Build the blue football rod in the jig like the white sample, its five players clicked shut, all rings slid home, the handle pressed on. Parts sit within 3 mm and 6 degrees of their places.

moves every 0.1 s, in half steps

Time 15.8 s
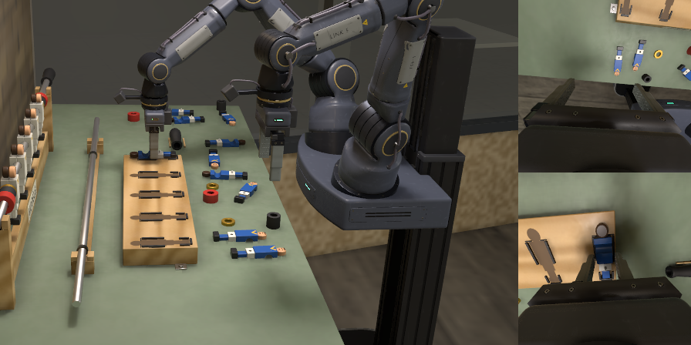C522 R440682717500600500483500599042e495578750 L512638596500600500483500599110e579555629

hold
hold
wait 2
R501490502 L500504514
R501478502 L495508531500500500460
R501458502 L491516556500502500460
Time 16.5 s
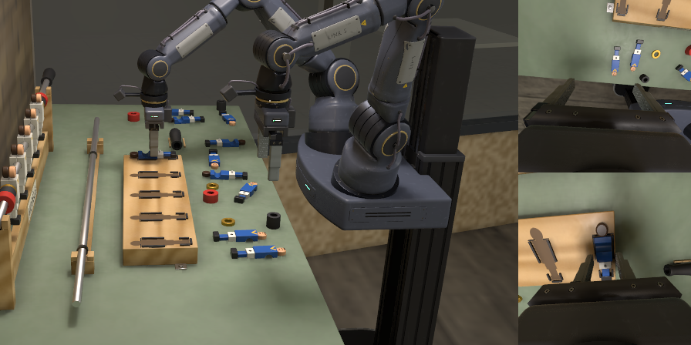C522 R440679717500600500483500599042e496577750 L511639600500600500483500599109e579555630

R502442506498500501508 L485526579500502500460
R505440524 L482532599500502500460
R506448547500498500500 L480538613500504500463
R508470577500496500500 L478540621
R513494601 L479538618500502500500
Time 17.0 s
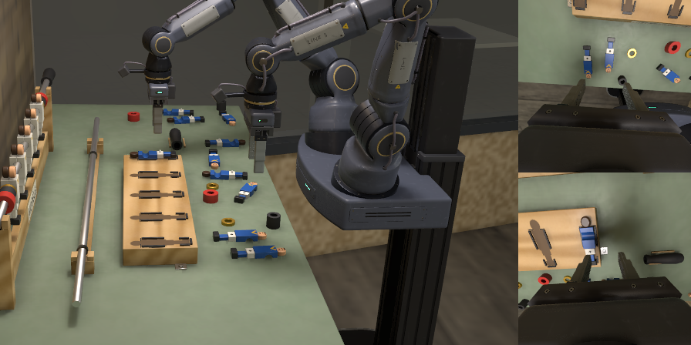C522 R441667729500600500481500598050e502570758 L505649628501600500486500599064e576555629

R515508617500496500500 L479538618501504502500
R514514627500496500500 L477540619501504502500
R516516629500496500500 L477540619
R517518630502496499500 L477540619500502500500
R517518630502494499500 L477540619501504502500
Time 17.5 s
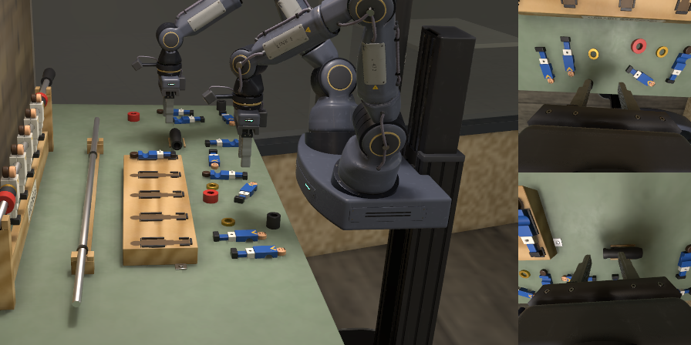C522 R444671763500600500477500597050e508568774 L499660659501600499489501599050e558557629

R516518629 L477540619501504502500
R516518629500496500500 L477540619
R517516630500496500500 L477542619500502500500
R517516630500496500500 L476542618501504502500
R514516627500496500500 L478540617
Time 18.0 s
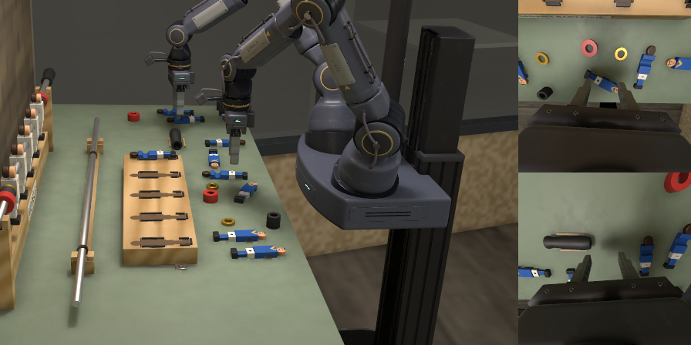C522 R448676794500600499474501597050e511570787 L493670688500600499491501600050e533563642

R515520622500496500500 L480540613503502500500
R515522614501496502500 L481542604502502499500e433542575
R511522588501496502500 L484540580500504500500e448540562
R508522563 L489536557e462532549
R507520534 L495528531
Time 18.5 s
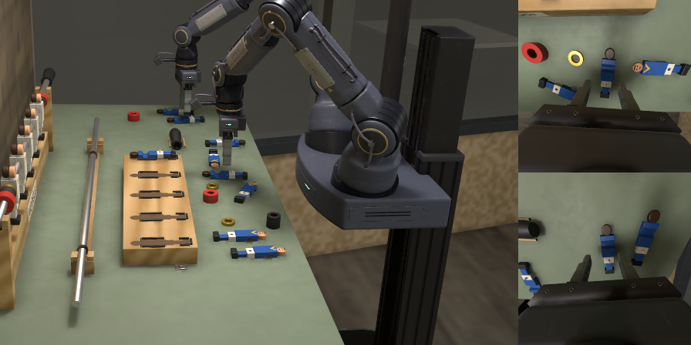C522 R451683822500600499471501596050e510577798 L488682714501600499494501600050e518572661

R505516514 L498520511
hold
L502500499501500502500
R502498499 L502498499
hold
hold
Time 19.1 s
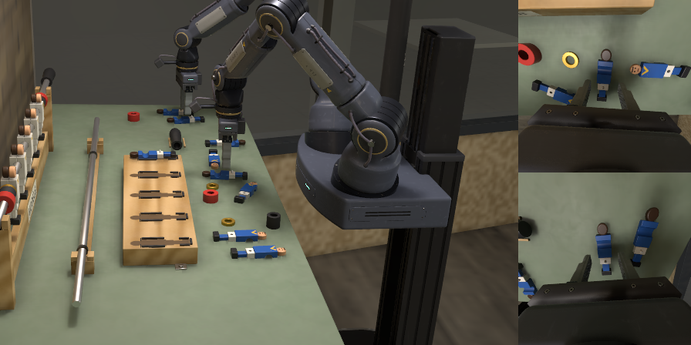C522 R451685823500600500471500596050e509578799 L487684715500600500494500600050e516574663

hold
R502496496 L503498498
R501496494 L505496497
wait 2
L502500499
hold
R503500498 L500502497
